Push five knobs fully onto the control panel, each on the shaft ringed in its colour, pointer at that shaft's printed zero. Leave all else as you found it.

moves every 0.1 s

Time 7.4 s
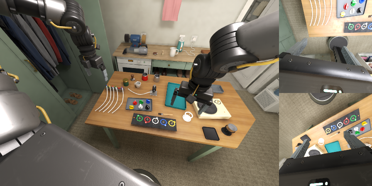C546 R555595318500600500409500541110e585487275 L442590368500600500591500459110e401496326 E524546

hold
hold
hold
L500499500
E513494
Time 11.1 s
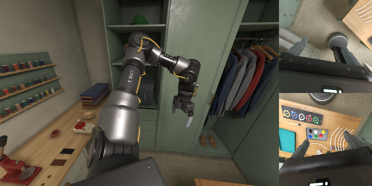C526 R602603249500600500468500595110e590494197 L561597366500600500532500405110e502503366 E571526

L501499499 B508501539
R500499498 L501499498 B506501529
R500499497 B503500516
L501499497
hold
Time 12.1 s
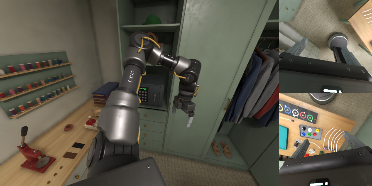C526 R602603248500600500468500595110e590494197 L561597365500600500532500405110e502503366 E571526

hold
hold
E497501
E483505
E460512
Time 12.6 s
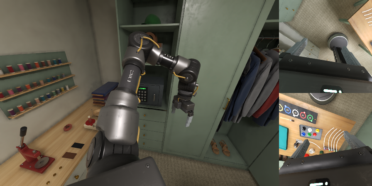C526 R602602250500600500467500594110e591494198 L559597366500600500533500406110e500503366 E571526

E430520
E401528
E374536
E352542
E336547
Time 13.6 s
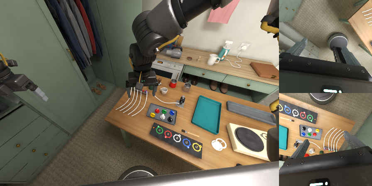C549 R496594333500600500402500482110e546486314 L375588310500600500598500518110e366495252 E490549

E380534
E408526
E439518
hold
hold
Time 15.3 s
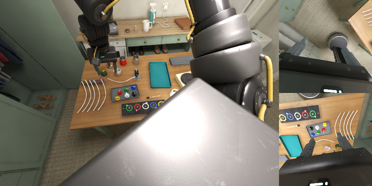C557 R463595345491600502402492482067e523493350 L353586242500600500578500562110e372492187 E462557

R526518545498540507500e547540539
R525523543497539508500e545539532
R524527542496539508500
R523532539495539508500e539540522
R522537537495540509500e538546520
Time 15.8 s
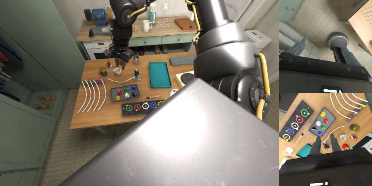C557 R475606366481598505414481548030e544513366 L353586242500600500578500562110e372492187 E462557

R519541532494539509500
R516544528493538509500
R514547524492538510500
R512549520491538510500
R509551517490538511500
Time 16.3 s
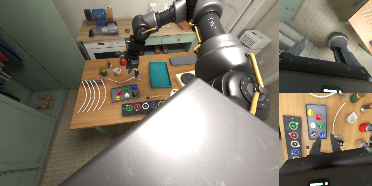C557 R483629380470595508465481592030e559535372 L353586242500600500578500562110e372492187 E462557

R507553513489537511500
R505556509489537511500
R503556506489535511500e507542499
R501550504492525508500e503537498
R500540502495513505500e499529498
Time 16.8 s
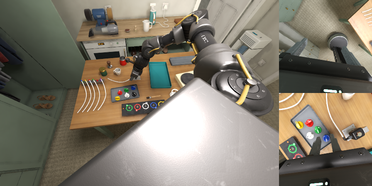C557 R486655384461591512524498597030e564555372 L353586242500600500578500562110e372492187 E462557

R498523500498505503500e497516499
R499509499e497505500
hold
hold
hold
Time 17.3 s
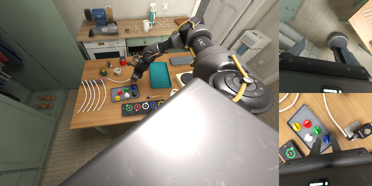C557 R486661384459591512528500596030e563559372 L353586242500600500578500562110e373492187 E462557

hold
R504499497499499495500
R509501494497499488500
R509509494494498478500
R506519496492498469500
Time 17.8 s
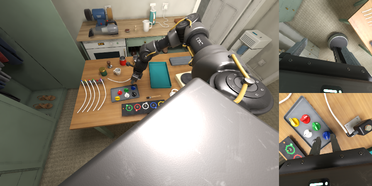C557 R488662383472596508527500596030e556557373 L353586242500600500578500562110e372492187 E462557

R503525498491498464500
R500525500491499464500
R500521500492499471500e418529476
R500515499495499480500
R502509498497500490500
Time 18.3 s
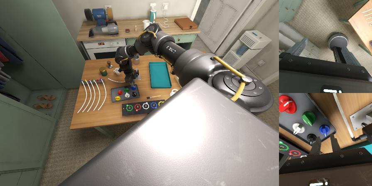C557 R490673382521597494524500597030e518566365 L353587242500600500578500562110e373492187 E462557

hold
R501501500500500499500
hold
hold
R499509499
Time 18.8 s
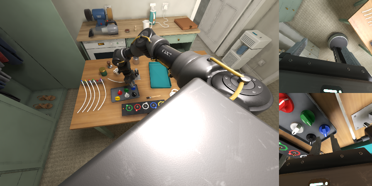C557 R489674382525597493524500597030e513568363 L353586242500600500578500562110e372493187 E462557

R500519499501499500500e497520494
R501524499e496525492
R501520500
R500512500
hold
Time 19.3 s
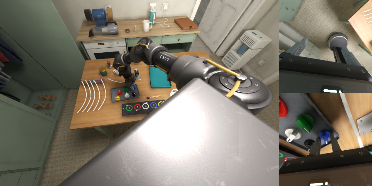C557 R489682382525597494523500597030e511576360 L353586242500600500578500562110e372492187 E462557

hold
hold
hold
R500501500500500500470
hold
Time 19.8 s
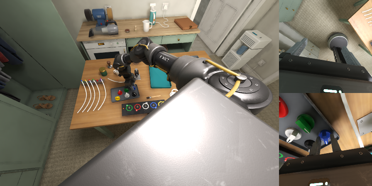C557 R489682382525597494523500597023e511576360 L353586242500600500578500562110e372492187 E462557

hold
hold
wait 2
R500496500
R500486500
R500476501
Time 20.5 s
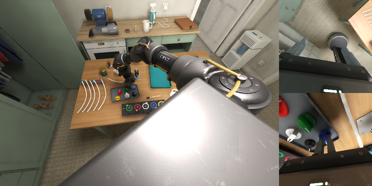C557 R489680382525597495523499597011e512574361 L353586242500600500578500562110e372492187 E462557

R500470500
R501475499
R501485500
hold
hold
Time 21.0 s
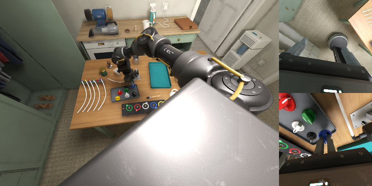C557 R489671382525597495523499597011e515567365 L353586242500600500578500562110e372492187 E462557

hold
R505490494500502500500
R513480485500505500500
R527478472500512501500
R538484459500518501500
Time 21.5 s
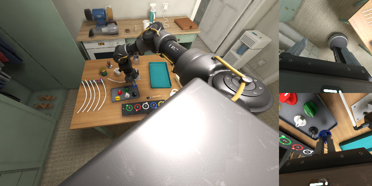C557 R494666377524597493530499595011e524563368 L353586242500600500578500562110e373492187 E462557

R546492452500523501500
R548496449499524501500
R548499449499525500500e556503504
R547500449498525499500
R547502449498525499500
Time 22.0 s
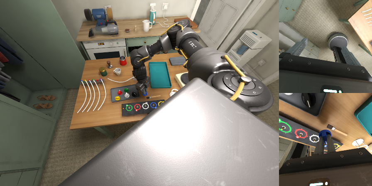C557 R513663356519597486561499579011e552563372 L353586242500600500578500562110e372492187 E462557

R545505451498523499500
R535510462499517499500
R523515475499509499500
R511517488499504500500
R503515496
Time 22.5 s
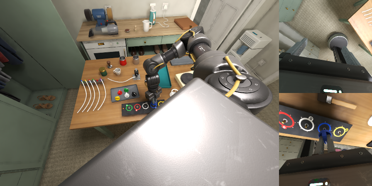C557 R530668337516597479581500559011e567569369 L353586242500600500578500562110e372492187 E462557

R500509500
R500504500
hold
hold
hold
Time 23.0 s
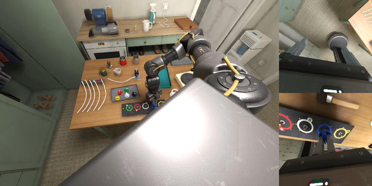C557 R531671337515597479581500558011e568570369 L353586242500600500578500562110e372492187 E462557

R499496500504499503500
R499493500508498506500
R499496500510498507500
R500502500510499506500
R500505500506499504500
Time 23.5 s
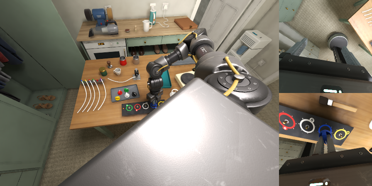C557 R530670337508599491580499560011e571570368 L353586242500600500578500562110e372492187 E462557

R500505500
hold
R500502500
hold
hold
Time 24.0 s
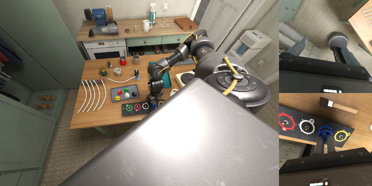C557 R530671337506600492580500560011e572571368 L353586242500600500578500562110e373492187 E462557

hold
R500502500501500501500
R500504500
R501505500
R501506500
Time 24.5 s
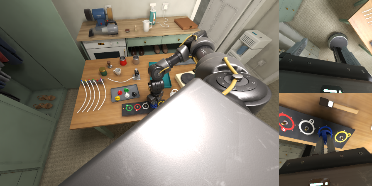C557 R530672337505600493580500560011e573572367 L353586242500600500578500562110e373492187 E462557

R500507500e497500501
R500507500e497502500
R500505500e498501500
Re500503499
hold
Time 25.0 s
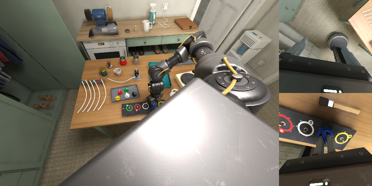C557 R531675337505600493580500560011e572573368 L353586242500600500578500562110e372493187 E462557

hold
hold
R500506500
R500512500
R500517500
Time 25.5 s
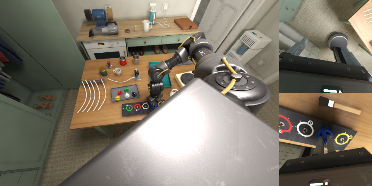C557 R531677338506600494580499560011e572573368 L353586243500600500578500562110e372493188 E462557

R500519500
R500517500
R500516500
R500510500
R500504500
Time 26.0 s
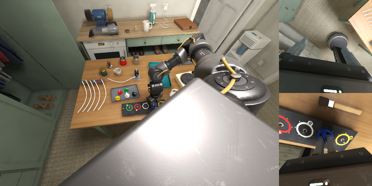C557 R531677338506600494580499561011e572574368 L353586243500600500578500562110e372493188 E462557

R500499500
R500495500
hold
hold
R500498499
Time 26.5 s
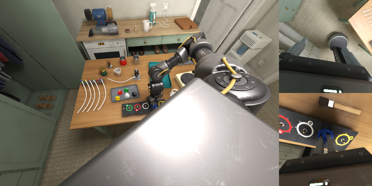C557 R531676337506600493580500560011e572574367 L353586242500600500578500562110e373492187 E462557

hold
hold
R500504500
R500507500
R500506500
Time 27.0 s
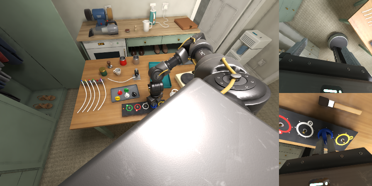C557 R531677337505600493580500560011e572574367 L353586242500600500578500562110e372492187 E462557

R500504500
hold
hold
R500504500500500500519
hold
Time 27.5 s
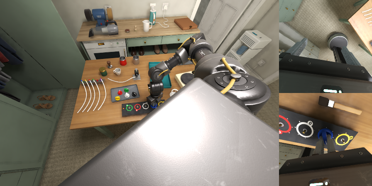C557 R531677338506600494580499561011e572574367 L353586242500600500578500562110e372492187 E462557

hold
hold
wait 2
R500501500
R500493500
R498483500
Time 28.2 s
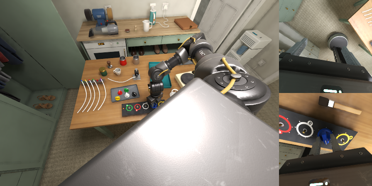C557 R531675337505600494580500561030e572574367 L353586242500600500578500562110e372492187 E462557

R491475504500501500500
R481474508502503500500
R463480517505508500500e465487510
R447487524509513501500e448490510
R436494530511516501500
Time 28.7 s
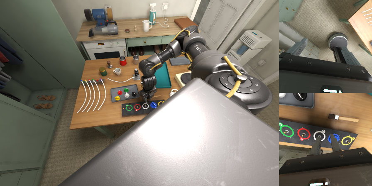C557 R515666345504600501587496550030e561568371 L353586242500600500578500562110e372492187 E462557

R433498531512517502500
R434500530513517503500
R435500530513518504500
R436500530513518505500
R436501530513517505500
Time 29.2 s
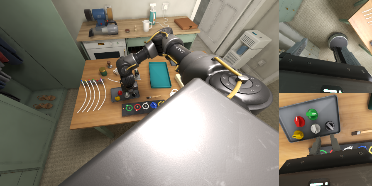C557 R483666360502598520598494521030e532569369 L353586242500600500578500562110e372492187 E462557

R435506530513517506500e444506483
R438511528512516506500
R453517522509512505500
R472520513505506503500
R488515507
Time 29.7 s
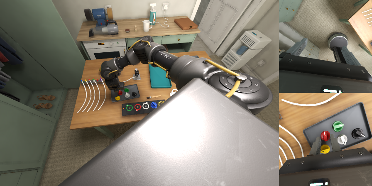C557 R460672370501594534600499501030e511574360 L353586242500600500578500562110e373492187 E462557

R498507503501500501500
hold
hold
hold
R500509500500499500500
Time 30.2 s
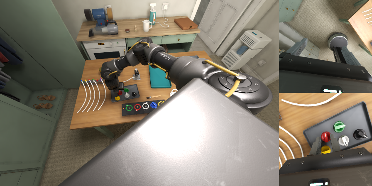C557 R460673370500594534600500501030e510575360 L353586242500600500578500562110e373492187 E462557

R500519500
R500524500500499500500
R500520500
R500511500
hold
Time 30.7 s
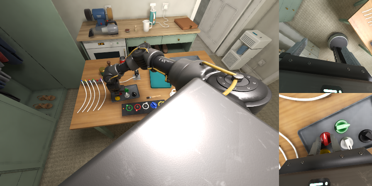C557 R460682370500594534600499502030e509581357 L353586242500600500578500562110e373492187 E462557

R500500500
hold
hold
R500500500500500500470
hold
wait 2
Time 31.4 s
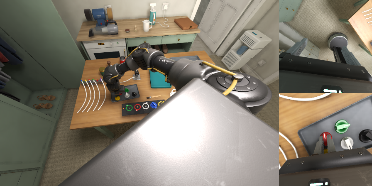C557 R460682370500594534600500502012e509581357 L353586242500600500578500562110e373492187 E462557

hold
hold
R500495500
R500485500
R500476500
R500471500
